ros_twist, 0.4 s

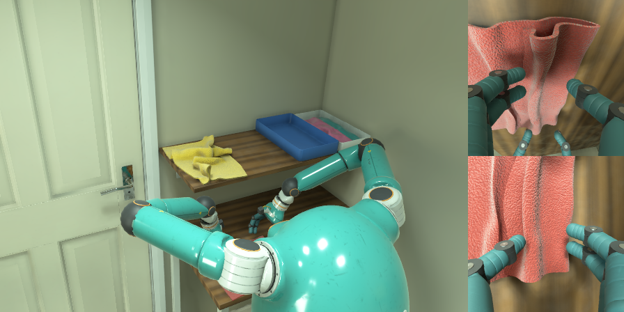R 445 -125 61, 19 42 -89, 98 -4 20, 46, tips 0 -32 145, 12 31 147, -12 31 147. L 458 37 60, 13 -33 -94, 98 -9 16, 46, tips 0 32 145, 12 -31 147, -12 -31 147. Base. Camera -599 680 1069, 74 -49 -46, -53 -85 4

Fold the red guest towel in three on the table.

right_twist: {linear: {x: 0.011, y: -0.002, z: 0.019}, angular: {x: 0.17, y: -0.03, z: -0.02}}
right_gripper: {position: 0.046}
right_thumb: {thumb_x: 0.000, thumb_y: 0.000, thumb_z: 0.000}
right_index: {index_x: 0.000, index_y: 0.000, index_z: 0.000}
right_middle: {middle_x: 0.000, middle_y: 0.000, middle_z: 0.000}
left_twist: {linear: {x: 0.014, y: 0.005, z: 0.018}, angular: {x: -0.24, y: 0.03, z: 0.02}}
left_gripper: {position: 0.047}
left_thumb: {thumb_x: 0.000, thumb_y: 0.000, thumb_z: 0.000}
left_index: {index_x: 0.000, index_y: 0.000, index_z: 0.000}
left_middle: {middle_x: 0.000, middle_y: 0.000, middle_z: 0.000}
cmd_vel: {linear: {x: 0.000, y: 0.000}, angular: {z: 0.000}}
